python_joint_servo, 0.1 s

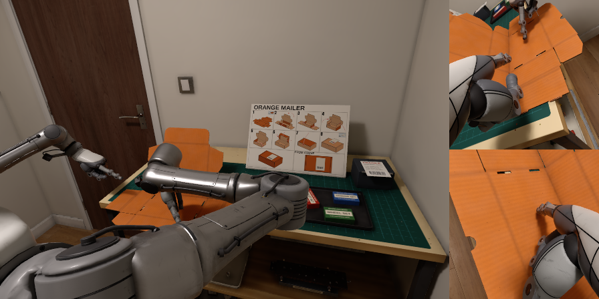R joints 67 43 -68 123 60 -84 55, 545 -48 883, -22 -22 -95, 78 54 -31, 104, tips 6 -32 122, 27 153 107, 5 36 101, -11 34 97. L joints 42 63 -27 100 103 -77 -44, 625 314 919, 2 -6 -100, -19 98 -6, 0, tips 29 -91 94, 29 -155 105, 5 -43 69, -11 -40 64. Torso joints 663. Base. Camera -42 -444 1419, 86 30 -41, 29 -95 -7
right.servo_j([1.175, 0.752, -1.194, 2.147, 1.054, -1.468, 0.967])
right.gripper.move(0.104)
right.move_thumb(0.006, -0.032, 0.122)
right.move_index(0.027, 0.153, 0.107)
right.move_middle(0.005, 0.036, 0.101)
right.move_ring(-0.011, 0.034, 0.097)
left.servo_j([0.740, 1.104, -0.470, 1.740, 1.802, -1.339, -0.762])
left.gripper.move(0.000)
left.move_thumb(0.029, -0.091, 0.094)
left.move_index(0.029, -0.155, 0.105)
left.move_middle(0.005, -0.043, 0.069)
left.move_ring(-0.011, -0.040, 0.064)
torso.move(0.663)
base.move(0.000, 0.000, 0.000)

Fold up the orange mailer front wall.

right.servo_j([1.246, 0.742, -1.188, 2.052, 1.217, -1.493, 0.785])
right.move_index(0.029, 0.155, 0.104)
right.move_ring(-0.010, 0.034, 0.097)
left.servo_j([0.609, 1.163, -0.439, 1.950, 1.764, -1.219, -0.620])
